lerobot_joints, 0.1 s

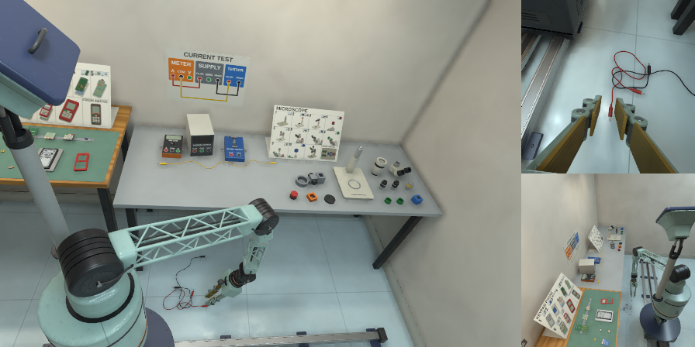R joints 0 102 82 29 29 -1, 515 77 129, -47 23 -85, 47 88 -2, 30. Torso joints 37. Base. Camera 19 -576 1940, 51 51 -69, 80 -57 17
{"j1.pos": 0.1, "j2.pos": 101.7, "j3.pos": 81.8, "j4.pos": 29.1, "j5.pos": 28.6, "j6.pos": -1.5, "grip.pos": 17, "t1.pos": 36.7, "forward.pos": 0.0, "left.pos": 0.0, "turn_left.pos": 0.0}

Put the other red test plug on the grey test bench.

{"j1.pos": -0.5, "j2.pos": 104.1, "j3.pos": 79.8, "j4.pos": 30.8, "j5.pos": 26.7, "j6.pos": -3.6, "grip.pos": 17, "t1.pos": 36.9, "forward.pos": 0.0, "left.pos": -0.1, "turn_left.pos": 0.0}
